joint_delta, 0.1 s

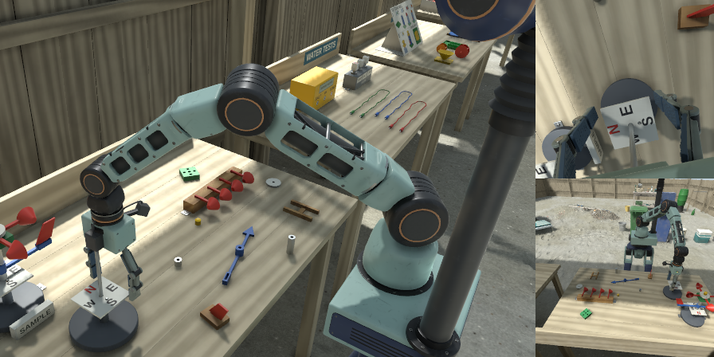R joints -31 54 -13 80 13 47 105, 573 218 105, 0 -2 -100, -100 2 0, 106. Torso joints 421. Base. Camera -87 819 919, 39 -76 -52, -86 -50 9

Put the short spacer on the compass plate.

R499488498501498510500500 B500500500
